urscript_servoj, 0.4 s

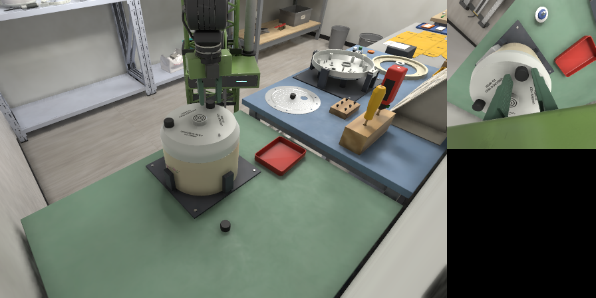R joints 1 23 119 0 38 166, 690 -16 189, 1 0 -100, -22 97 0, 36. Torso joints 568. Base. Camera 1347 -14 585, -75 4 -66, 5 100 0
servoj([0.0258, 0.3927, 2.0779, 0.0013, 0.6661, 2.8906])
rq_move(166)
set_torso([0.568])
set_base([0.000, 0.000, 0.0000])

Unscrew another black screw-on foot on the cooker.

servoj([0.0257, 0.4052, 2.0875, 0.0021, 0.6520, 2.8935])
set_base([0.000, 0.000, -0.0001])
